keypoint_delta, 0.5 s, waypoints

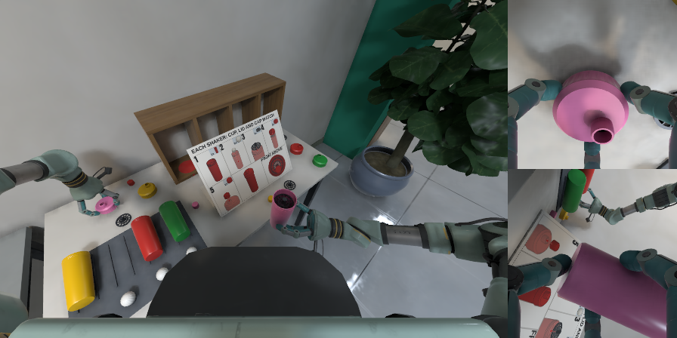R 87 518 243, -98 0 17, 0 -100 1, 56, tips 0 -31 146, 33 19 146, -33 20 146. L -608 617 357, 0 100 -1, 99 0 13, 65, tips 0 39 146, 36 -21 147, -35 -21 146. Base. Head 0 48. Camera 1445, 0 75 67, 100 0 0

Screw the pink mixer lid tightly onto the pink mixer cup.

R500500500500484499500514499t500508498i466492486m535492486 L589414497465503459495492494t500473490i464521483m536521483 B500500500 E501500
